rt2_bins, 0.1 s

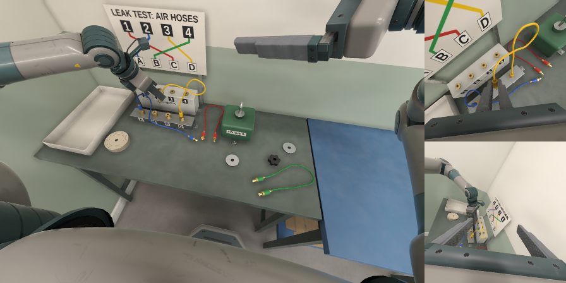R 472 -3 1295, 51 81 -29, 83 -38 41, 128. L 587 320 980, 46 -13 -88, -50 -85 -13, 14. Camera 126 16 1394, 56 12 -82, 20 -98 0

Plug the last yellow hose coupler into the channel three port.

0 128 128 128 128 128 128 0 139 129 130 116 113 131 255
